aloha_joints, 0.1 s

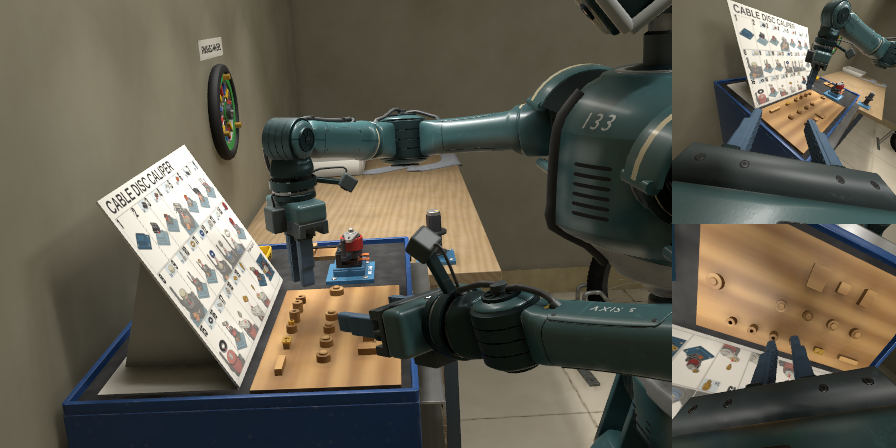R joints 82 37 -75 93 85 -101 27, 491 -168 89, -1 0 -100, -48 88 0, 20. L joints 62 85 -83 137 -9 3 -98, 396 146 144, 55 -81 -21, -83 -56 0, 60. Torso joints 459. Base. Camera 419 953 466, 1 -97 -26, -100 1 -8
[1.086, 1.489, -1.444, 2.387, -0.160, 0.045, -1.714, 0.54, 1.432, 0.641, -1.309, 1.630, 1.475, -1.762, 0.463, 0.18, 0.459, 0.000, 0.000, 0.000]

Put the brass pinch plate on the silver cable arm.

[1.088, 1.489, -1.446, 2.387, -0.160, 0.045, -1.713, 0.54, 1.440, 0.531, -1.324, 1.549, 1.456, -1.746, 0.034, 0.18, 0.459, 0.000, 0.000, 0.000]
